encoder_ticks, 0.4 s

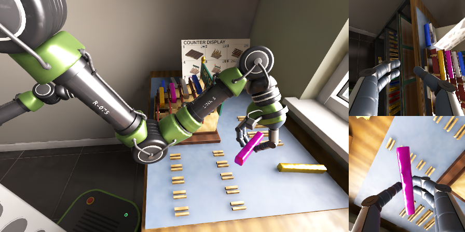R joints 58 20 114 -39 -108 -143, 263 -653 154, -7 1 -100, 47 88 -3, 18, tips 0 -17 145, 12 18 147, -12 19 146. L joints -31 -28 129 55 -25 100, 416 -24 95, 68 -39 -62, 17 -74 65, 28, tips 0 23 146, 12 -22 147, -12 -22 146. Torso joints 604. Base. Camera -108 -528 523, 73 24 -64, 31 -95 1
2708,2274,3344,1604,820,426,18,0,-17,145,12,18,147,-12,19,146,1697,1730,3519,2677,1764,3189,28,0,23,146,12,-22,147,-12,-22,146,604,0,0,2048

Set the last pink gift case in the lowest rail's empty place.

2700,2188,3554,1693,810,212,4,0,-7,141,12,9,144,-12,12,144,1697,1731,3519,2679,1764,3188,28,0,23,146,12,-22,147,-12,-22,146,604,0,0,2048
